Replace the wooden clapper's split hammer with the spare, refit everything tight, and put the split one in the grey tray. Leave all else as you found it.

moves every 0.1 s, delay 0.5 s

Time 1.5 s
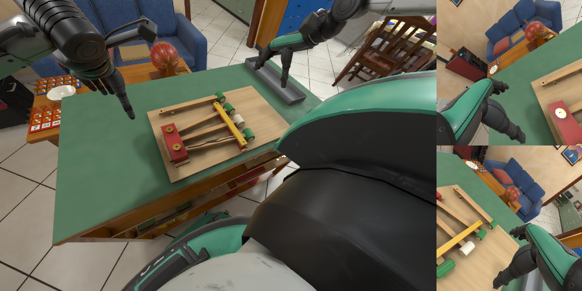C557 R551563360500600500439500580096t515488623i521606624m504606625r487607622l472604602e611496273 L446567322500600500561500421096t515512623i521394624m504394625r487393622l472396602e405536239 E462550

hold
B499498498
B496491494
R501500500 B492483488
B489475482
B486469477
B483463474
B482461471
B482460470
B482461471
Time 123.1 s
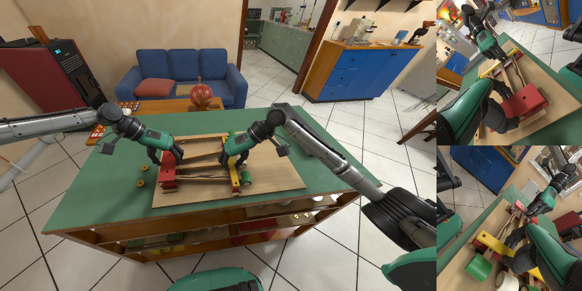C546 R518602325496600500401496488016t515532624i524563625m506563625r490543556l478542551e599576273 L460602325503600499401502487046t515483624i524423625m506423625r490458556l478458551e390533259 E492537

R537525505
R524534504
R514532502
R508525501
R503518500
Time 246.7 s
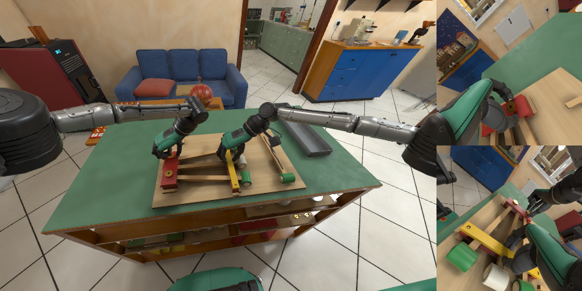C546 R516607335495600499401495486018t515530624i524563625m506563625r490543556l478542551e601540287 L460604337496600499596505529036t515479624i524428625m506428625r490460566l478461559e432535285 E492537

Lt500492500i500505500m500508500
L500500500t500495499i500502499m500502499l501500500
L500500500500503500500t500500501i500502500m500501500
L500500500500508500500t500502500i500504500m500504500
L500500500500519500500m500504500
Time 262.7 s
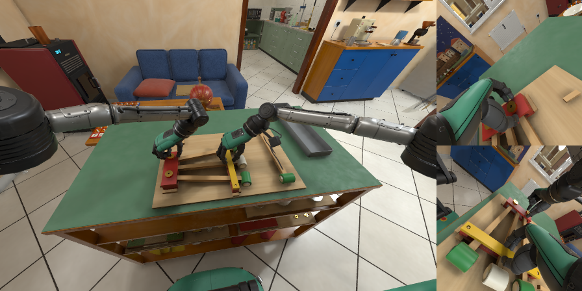C546 R516607335495600499401495486018t515530624i523563625m506563625r490543556l478542551e601541287 L460605336495600499597505523036t515479624i524428625m506428625r490460566l479461560e430533285 E492537

L499500500t500489500i500510500m500510500
Lt500496499i499501500m500501500
Lt501491498i499504499m500504499r500500498l500500498
L500500501500503500500t501487496i499505498m500505498r500500497l501500497
L500500501500507500500t501485496i499507498m500507498r500500497
L499500500500517500500r500500497l501499497
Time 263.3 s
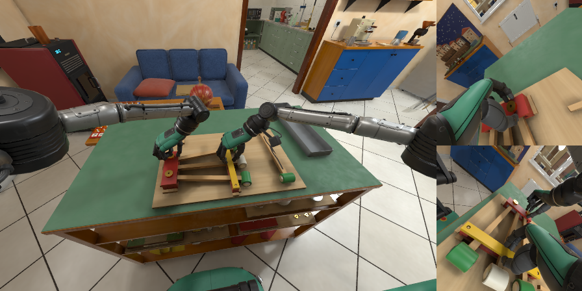C546 R516607335495600499401495486018t515530624i523563625m506563625r490543556l478542551e601541287 L460605336495600498597505525026t515474625i524433625m506432625r490460566l479461560e432533285 E492537

L500500500500529500500i499505499m500505498r500500497
L500499500500542500500r500500497l500500498e474482491
L500499499500551500500i500505499r500500497l500500498
L499499499500555500500t501486496m500506498l500500498e462480482
L499499499500556500500
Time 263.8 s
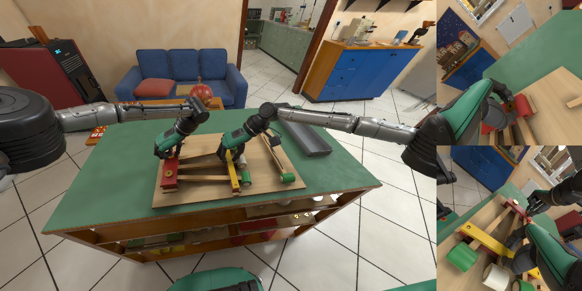C546 R516607335495600499401495486018t515530624i523563625m506563625r490543556l478542551e601541287 L460605336495600499599505513019t516470624i523436624m506435624r490460562l479461556e430532285 E492537

L500499499500557500500i499505499r500499498l500499498e458485473
Rt501508498 L500499499500557500500
L500499499500556499500e461494468
L500500499500554499500t500486496r500499499l500499499e462504467
L499500499500548499500
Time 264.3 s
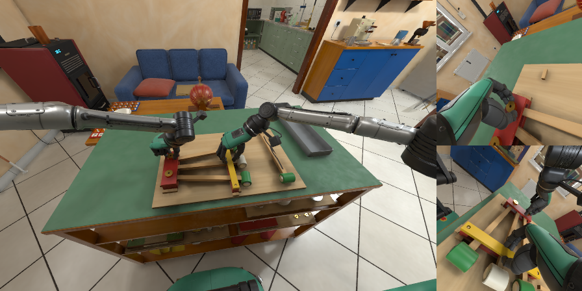C546 R516607335495600499401495486018t515530624i523563625m506563625r490543556l478542551e601541287 L460605336496600502572504431019t516470624i524437625m506436624r490460558l479460553e413524277 E492537

L499500500500542499500
L500500500500538499500t500488496i499507498r499498499
L500500500500533499500
L500500501500527499500
L500500501500524499500e495515498
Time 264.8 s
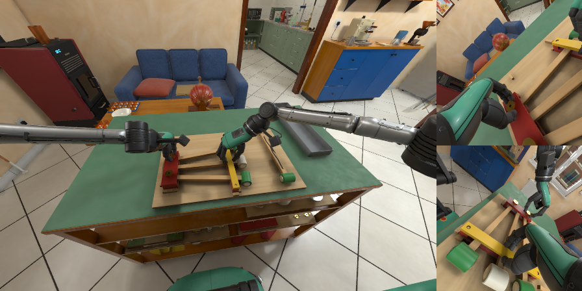C546 R516607335495600499401495486018t515530624i523563625m506563625r490543556l478542551e602540287 L460605335500600503483503401019t515469624i523436625m506435625r490459556l478458551e394522262 E492537

L500500501500524500500e490530495
L499500501500526500500t502486496i500504499e492538497
L499500501500532500500e498542501
L499500501500539500500e506543507
L499500501500545500500
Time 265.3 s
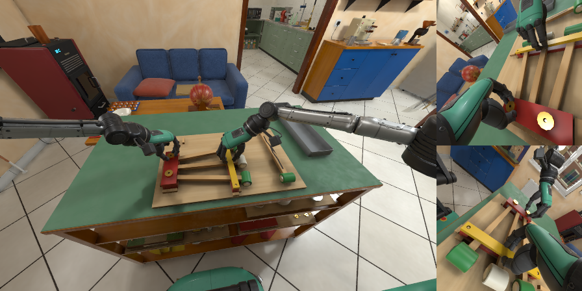C546 R516607335495600499401495486018t515530624i523563625m506563625r490543556l478542551e601541287 L460605335503600502430503429019t514470624i523437625m506435624r490457556l478458551e392521260 E492537

L499501501500551499500
L500500501500555500500i499506498
L500500501500557500500
L501501501500558501500e561498539
L501500501500558502500
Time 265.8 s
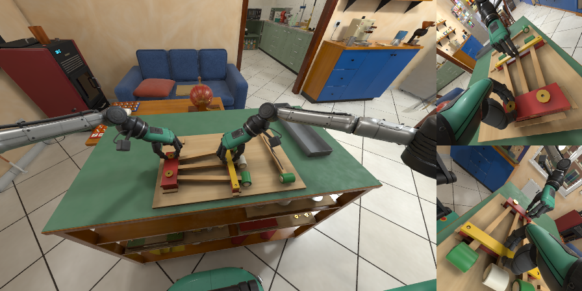C546 R516607335495600499401495486018t515530624i523563625m506563625r490543556l478542551e602541287 L460605336504600500401504488019t516469624i524436625m506435625r490457556l478458551e394541263 E492537

Rt500509498m500497499 L501499501500552502500
L500499500500541502500t496486496m500504499
L499499500500527503500
L499499500500513503500
hold
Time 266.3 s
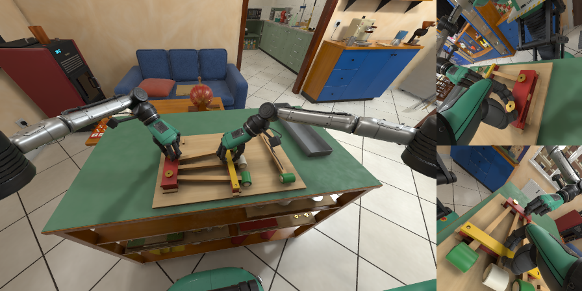C546 R516607335495600499401495486018t515530624i523563625m506563625r490543556l478542551e601541287 L460605336504600497431505572019t518470624i524435625m506436624r490457556l478458551e421544281 E492537

Lt494487496i499507498
hold
Lt496493498i499504499m501501499
L498499499500501501500t500499500i500501500m500501500
L498499499500497501500t500501500i500499500m500499500
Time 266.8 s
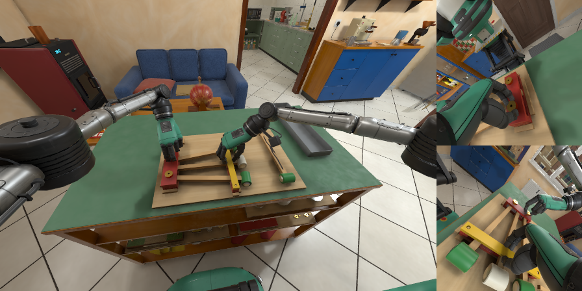C546 R516607335495600499401495486018t515531624i523563625m506564625r490543556l478542551e601541287 L460605336502600495466506594018t519469624i524436625m505438624r490457556l478458551e436544285 E492537

L498498499501487501500t500501500i500498500m500498500e481495498
L499498500501473501500t500501500i500497500m500498500
L498498500500458501500t500501500i500496500m500497500
L498500500500448500500t499505499i500494500m500494500r500501502l500501501e437500474
L498501499501444500500t497506499m501494500r500502506l501502505
L500502499500453499500t497505500m501495501r500501504l500501504
L500500500500474499500r500503504l500501503
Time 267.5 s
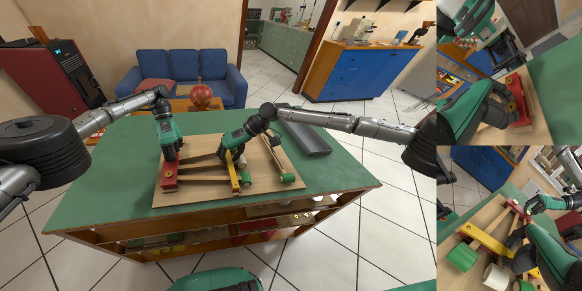C545 R516607335495600499401495486018t515531624i523563625m506564625r490543556l478542551e601541287 L460605336502600495449505586024t519473624i524434625m505435624r490457556l478458551e428543284 E492537

Lr500502504l501502503
hold
L500500500t499499500l501501502
Lr500500502l500500501
Ll500499501
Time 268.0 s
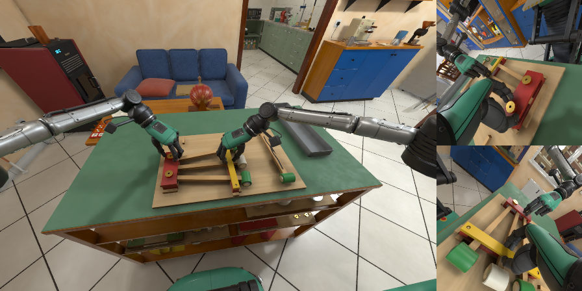C546 R516607335495600499401495486018t514530624i523563625m506564625r490543556l478542551e602541287 L460605335504600497404505526036t516479624i524428625m506428625r490459560l478460555e404543271 E492537

Lt500495500i500504500m500505500r500499502l500499502
Lt500490500i500509500m500511500r500499501
L500500501500501500500t500497499i500501500m500502499
L500500501501505500500t501488497i499504499m500505498r500500498l501500498e504497504
L500500500500511500500t502481494i499507498m500508496r500500497
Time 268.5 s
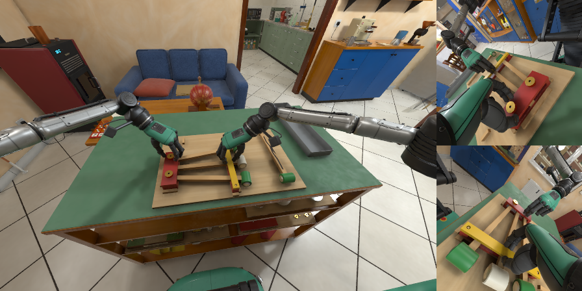C546 R516607335495600499401495486018t514531624i523563625m506564625r490543556l478542551e601541287 L460605335504600498403505524036t515479624i524428625m506428625r490461565l479462558e403543271 E492537

L500500500500517500500t501485496i499507498r500500497l501500497
L501500500500521500500t501488497i500504499r500500497l501500497
L501500500500522500500t500485496i499505499m499509497r500500497
L501500500500522500500t499483494i499506499m499509497r500500497l500500498
L501500501500523501500t498480493i499507498m500510496r500500497l500500498
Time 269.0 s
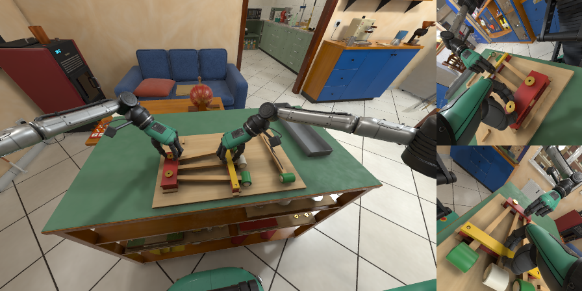C546 R516607335495600499401495486018t514531624i523563625m506564625r490543556l478542551e602541287 L459605335504600498404505529021t515470623i523434624m506434625r490460565l479461558e405542272 E492537

L501500500500519501500t498478491i499509497m500511495l500499498
L501500500499510500500t496479492m500510496r500499497l500499498
Ll500499498
L500499500500501500500t493479492
hold
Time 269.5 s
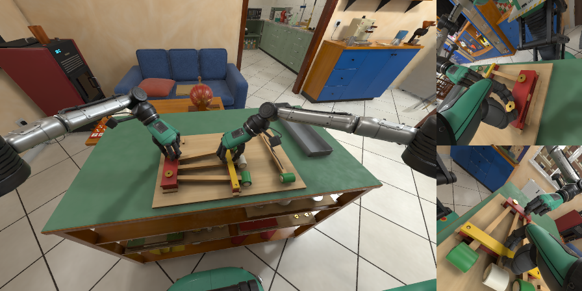C546 R516607335495600499401495486018t514531624i523563625m506564625r490543556l478542551e602541287 L459605336504600497421505562017t519468623i523436624m505436624r490460560l479461555e417544279 E492537

L501500500500505500500t492479491m501509496r500499499l500499499e506496503
L500500500500514500500e518496507
L500500500500521500500
L501500500500524501500t491480492r499498499
L501499500500521501500
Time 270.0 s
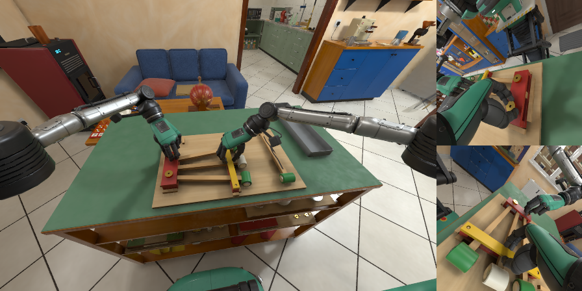C546 R516607335495600499401495486018t515531624i523563625m506564625r490543556l478542551e602541287 L459605336503600496430505571016t521467623i523436624m505437624r490459557l479460552e420544281 E492537

Lt489480492
L501499501500504500500
hold
Lt488480492i499507498m501511496
Rt500505499i500497499m500498499 Lt493489496i500504499m500506498
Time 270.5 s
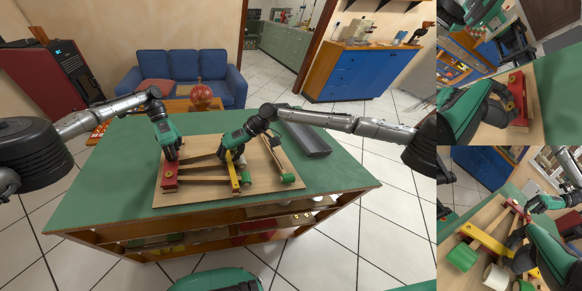C545 R516607335495600499401495486018t514530624i523563625m506564625r490543556l478542551e601541287 L459605336502600495453505588015t521467623i523437624m506436624r490458556l478459551e431543284 E492537

Rt500501500i500499500m500499500 Lt499499500i500501500m500501500
Rt500499500i500501500m500501500 Lt500501500i500499500m500499500
Rt500498500i500502500m500502500 L501500500t499501500i499498500m500498500
Rt500497500i500502500m500503500 Lt498502500i499498500m500498500
Rt500496500i500503500m500503500 Lt498502500i500498500m500497500
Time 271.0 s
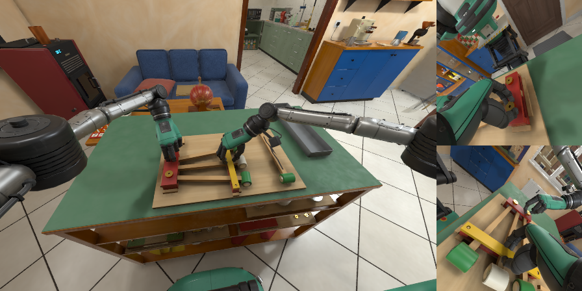C545 R516607335495600499401495486018t514530624i523563625m506564625r490543556l478542551e601541287 L459605336502600495458505591015t521467623i523438624m506435624r490457556l478459551e433543285 E492537

Rt500494500i500503500m500503500 Lt496511500i500491500m500492500r500501502l500501501
Rt500494501 Lt494519500i501485500m501487500r500502506l501502505
Rt500494501 Lt494517501i501488501r500501504l500501504
Rt500493501 Lt497508501r501503504l501502504
Lr501502504l501501504
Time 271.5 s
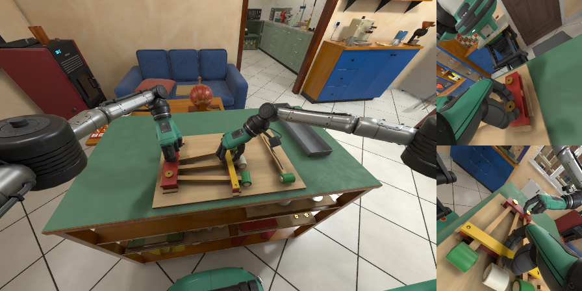C545 R516608335495600499401495486022t515529624i524566625m506567625r490543556l478542551e601541287 L459605336502600495459505591022t522470623i523434624m505433625r490457556l478459551e433543285 E492537

Rt500493501 Ll501500504
Lr500500502
Lr499499501
R501497500 L500496500r499499501
R501491500t500494502 L500490500r500499501
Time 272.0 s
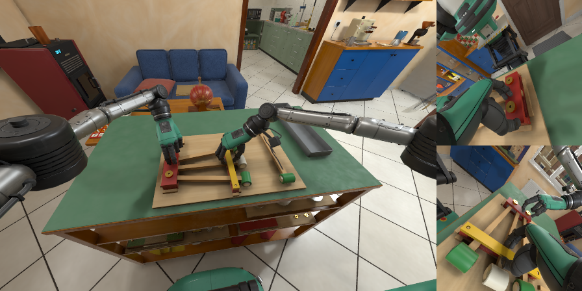C545 R516608335495600499401495486027t515527623i524568625m506569625r490543556l478542551e601541287 L459605336502600495459505591053t515488624i524420625m506420625r490460562l478461556e433543285 E492537

R502484500500503500500t500497501 L499485499500496500500
R505479500500510500500t500502500i500501500r500498503l500498503 L496484496500489500500r500500501
R511478501500521500500t500504499m500501500r500496505l501497505 L491484491500478500500e457490487
R518479502501534500500r500499505l500499503 L485482487500466501500e439489475
R523483503501542500500r500500503l501499505e529481471 L482481484500458501500e432490464
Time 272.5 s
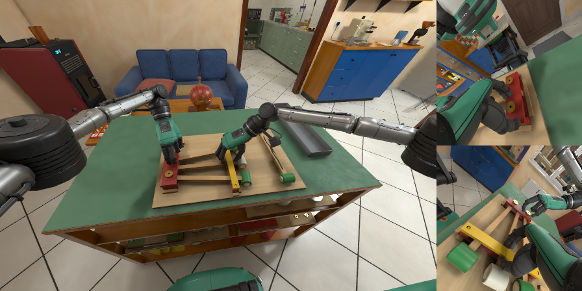C546 R516606335495600499401495486033t514521625i524568625m506569625r490543556l478542551e602540287 L459603336502600495459505591052t515487625i524420625m506420625r490460565l479461559e432542284 E492537

R524491502500544500500r500500502e523485474 L482482483500456500500e437492459
R522496502499543500500r500500502l501499504 L483482485500458500500e446491454
R522500503499543500500r500500502 L483482485500457500500e453491452
R523500504500545500500r500500502e509505487 L482481485500456500500e457490447
R525500504501548500500r500500502e505508493 L481481483500453500500e462490443
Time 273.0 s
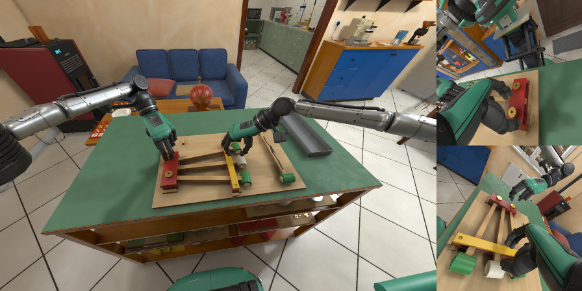C546 R525595336496600503408495539031t515524624i524569625m506570625r490541562l478539557e612533277 L453594330501600497418503557052t515487625i524420625m506420625r490460566l479461559e408537275 E492537

R528500504501553499500r500500502e499505502 L480480481501450500500e467490439
R530499505500556499500e492500512 L479478480501448500500
R530500506500557499500e486501520 L480479481500449500500
R530500506500557499500e479500526 L483480483500454500500
R530501505499557499500e476500528 L487484487499462500500
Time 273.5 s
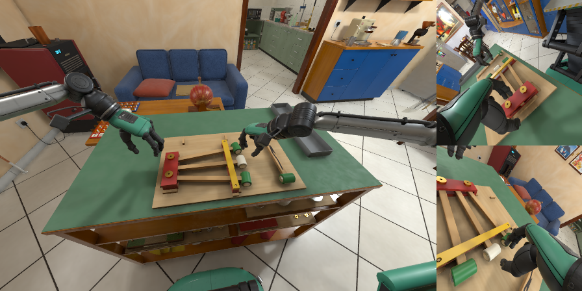C546 R536596337497600504457495590031t515524624i524569625m506570625r490541564l479539560e619532269 L444585323501600498401501488052t515487625i524420625m506420625r490460566l479461559e384532249 E492537

R530503505499556499500e475501527 L489488490499470500500
R528510505498554498500e475506525 L492492493500479500500
R524517504497548497500e476510522 L495495496500487500500
R518523502496537497500e480512517
R514525501496527498500e483512513
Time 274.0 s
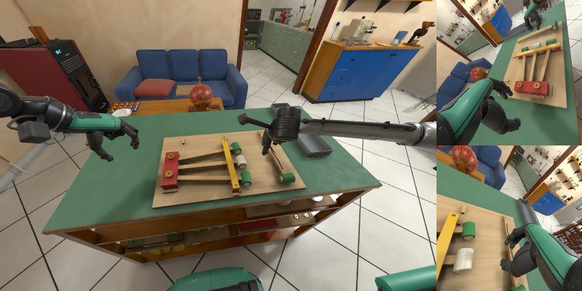C546 R553595340502600505562495578031t515524624i524569625m506570625r490541566l479539560e612532278 L434574314500600500448501415052t515487625i524420625m506420625r490460566l479461559e375530223 E492537

R509520501497517498500
R505512501499510499500 L500499499
R502506500
R501501500500502500500
hold
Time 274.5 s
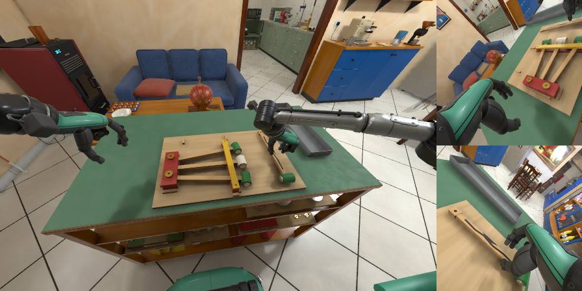C546 R563604341506600498597495524031t515524624i524569625m506570625r490541566l479539560e602537287 L432573312500600501463501407052t515487625i524420625m506420625r490460566l479461559e375530220 E492537

hold
R500505499
R500511499
R500513499
R500511500
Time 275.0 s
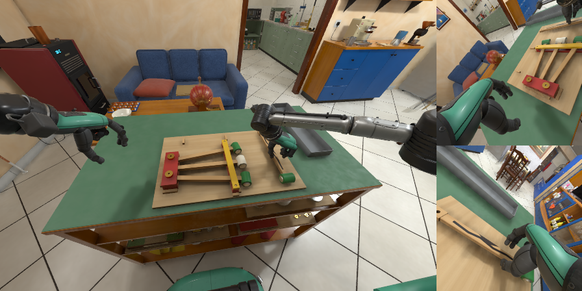C546 R565607342507600497599494514031t515524624i524569625m506570625r490541566l479539560e600539289 L432573312500600500462500407052t515487625i524420625m506420625r490460566l479461559e375530220 E492537

R500507500
hold
hold
hold
Rt500505500i500495500m500495500
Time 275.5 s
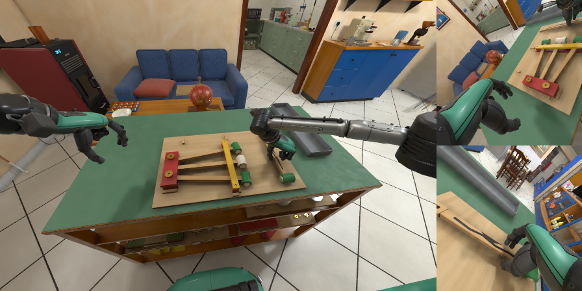C546 R565612342507600497599494514031t515524624i524569625m506570625r490541566l479539560e599541289 L432573312500600500462500407052t515487625i524420625m506420625r490460566l479461559e375530220 E492537

hold
Ri500495500m500495500
Rt500504500i500495500m500495500
Rt500504500i500495500m500495500
Ri500494500m500495500
Rt500499500i500499500m500499500
Rt501508498i499496498m500497498r500500499l500500499
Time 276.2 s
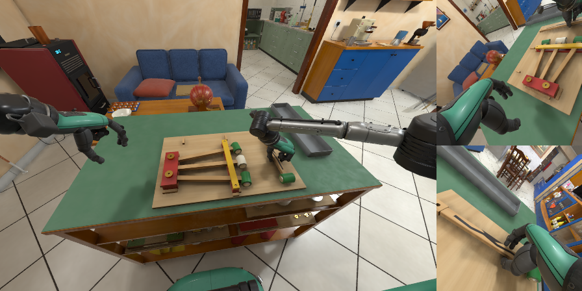C546 R565613342507600497599494514022t515528624i524565625m506565625r490541566l479539560e599541289 L432573312500600500462500407052t515487625i524420625m506420625r490460566l479461559e375530220 E492537

Rt502516495i498493497m500493496r500500497l500500497 L500500500
Rt502522492i498490496m500491495l501500497
Rt502520493r500500497
Rt502520493i499489496m499491496r500500497l501501497
R500499500
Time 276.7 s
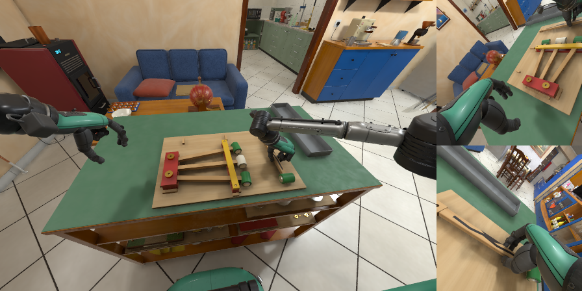C546 R565613342507600497599494514015t515530624i524560626m506561626r490541566l479539559e599541289 L432573312500600500462500407052t515487625i524420625m506420625r490460566l479461559e375530220 E492537

Rr500500497l500500498
Ri498490497l500500498
Rr500501497l500500498
R500497500
R500493500
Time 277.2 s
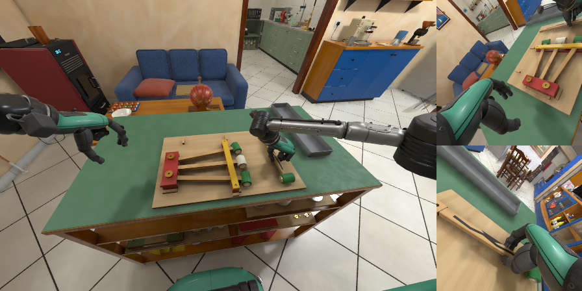C546 R565613342507600497599494514013t515532624i524560625m506560625r490541561l479539555e599541289 L432573312500600500462500407052t515487625i524420625m506420625r490460566l479461559e375530220 E492537

R500488500r499501498l500501499
R500482500
R500478500
R500476500r500501499l500501499
R501478499e501487500
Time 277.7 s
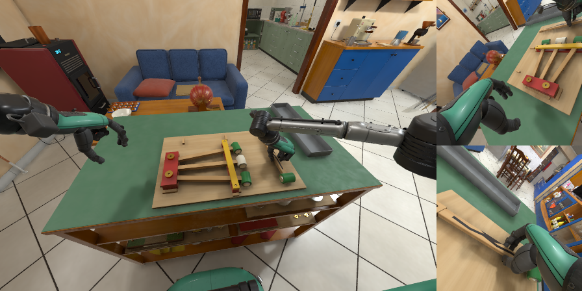C546 R565612342507600497599494514013t515532624i524560625m506560625r490541557l479540552e599541289 L432573312500600500462500407052t515487625i524420625m506420625r490460566l479461559e375530220 E492537

R500481500e501483500
R500487500e499486501
R500494500
hold
hold
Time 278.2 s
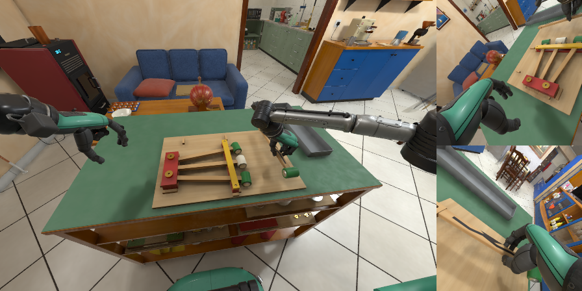C546 R565602342507600497599494514013t515532624i524560625m506560625r490543556l478541551e601537288 L432573312500600500462500407052t515487625i524420625m506420625r490460566l479461559e375530220 E492537

hold
hold
B502497500
B510490500
B518481500
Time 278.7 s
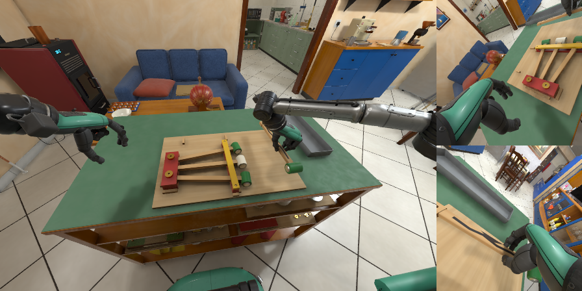C546 R565598342507600497599494514013t515532624i524560625m506560625r490543556l478541551e601533288 L432573312500600500462500407052t515487625i524420625m506420625r490460566l479461559e375530220 E492537

B523477499
L504501504499500501500 B522478499
B515485500
hold
R496494494501500499500
hold
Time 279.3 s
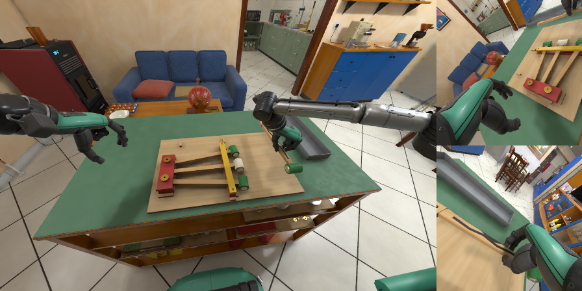C545 R565598342507600497599494514013t515532624i524560625m506560625r490543556l478541551e601533288 L432573312500600501462501407052t515487625i524420625m506420625r490460566l479461559e375530220 E492537

hold
hold
hold
hold
hold
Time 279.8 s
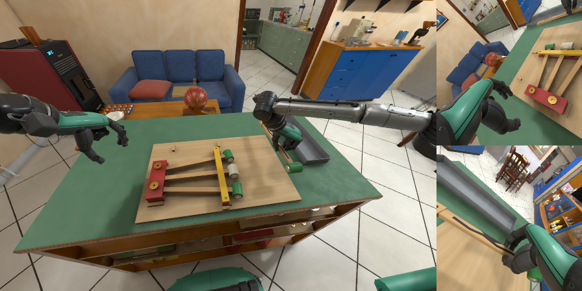C545 R565597342507600497599493514013t515532624i524560625m506560625r490543556l478541551e601533289 L432573312500600501462501407052t515487625i524420625m506420625r490460566l479461559e376530221 E492537

hold
hold
R509499508i498489496m500492497
R517498516
R528497526
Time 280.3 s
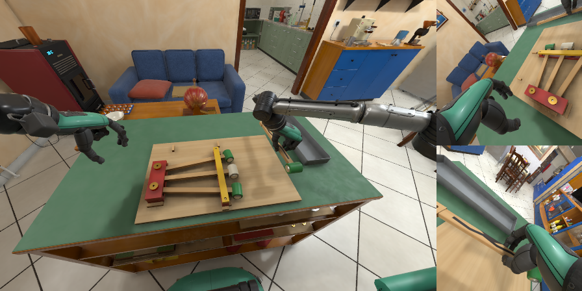C545 R565598342507600497599493514013t515532624i524560625m506560625r490543556l478541551e601533288 L432573312500600500462500407052t515487625i524420625m506420625r490460566l479461559e375530220 E492537

R535497534
R540496538
R541496539501501500500e496497503
R540496539e492497506
R539498538e488501509
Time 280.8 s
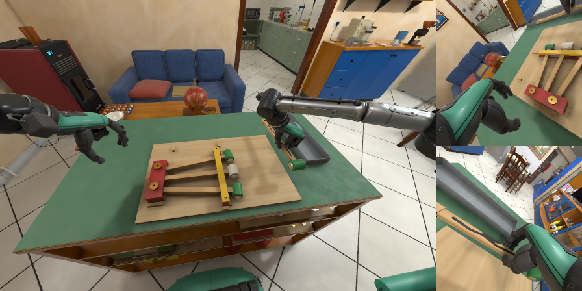C546 R571597348507600497599494514013t515532624i524559625m506560625r490543556l478541551e601533287 L432573312500600500462500407052t515487625i524420625m506420625r490460566l479461559e375530220 E492537

R536505534501500500500e486506509
R531512529e484509510
R521516520502500500500
R512514512
R505508506
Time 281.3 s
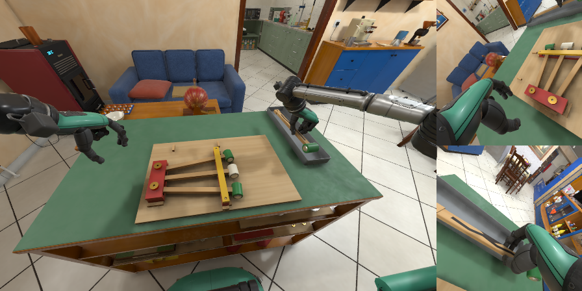C546 R594596369506600496599494513013t514532624i524559625m506560625r490543556l478541551e598533290 L432573312500600500462500407052t515487625i524420625m506420625r490460566l479461559e375530220 E492537

R502502501501500500500
hold
hold
R501509501500501499500
R503519501499502498500
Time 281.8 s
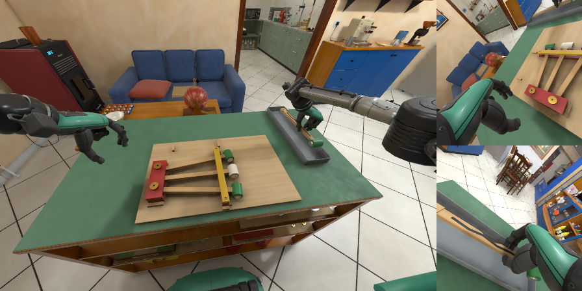C546 R603602377506600497599494513013t514532624i524559625m506560625r490543556l478541551e592537293 L432573312500600500462500407052t515487625i524420625m506420625r490460566l479461559e375530220 E492537

R502524501
R501523501499501500500
R500519500
R500513499
R500506499t504520493
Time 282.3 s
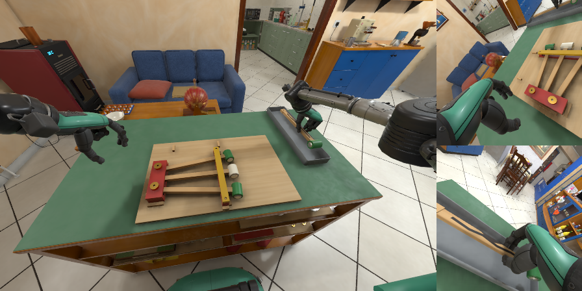C546 R603606377507600497599493511013t514532624i524559625m506560625r490543556l478541551e590539294 L432573312500600500462500407052t515487625i524420625m506420625r490460566l479461559e375530220 E492537

hold
R500500500
hold
hold
Rt503515495i498492497m500493497
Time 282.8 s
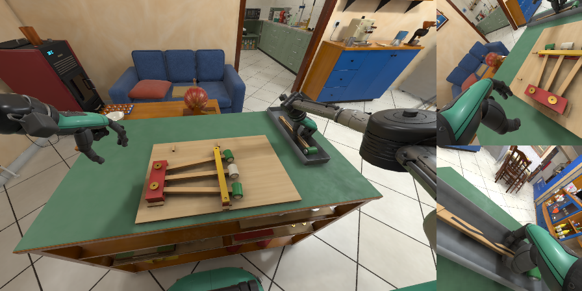C546 R604615377507600496599493510013t515532624i524559625m506560625r490543556l478541551e587544295 L432573312500600500462500407052t515487625i524420625m506420625r490460566l479461559e375530220 E492537

Rt501505499i499497499m500498499
Rt500499500i500501500m500501500
Rt500499500i500501500m500501500
Rt500498500i500502500m500502500
Rt500498500i500502500m500502500
Rt500494500i500507500m500506500r500499501l500499501
Rt500494500i500508500m500507500r500499502
Ri500506500r500500505l500499504
Rr500499504l501499504
Rr500498507l501499506
Rr500499505
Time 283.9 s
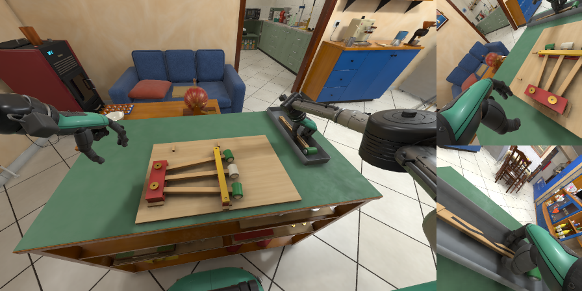C546 R604615377507600496599493510022t514528624i524564625m507565625r490543556l478541551e587544295 L432573312500600500462500407052t515487625i524420625m506420625r490460566l479461559e375530220 E492537

R500498500r500500504l501500504
R500491500r500500502l500500502
R500482499l500500501
R500474497
R501469494e514481495
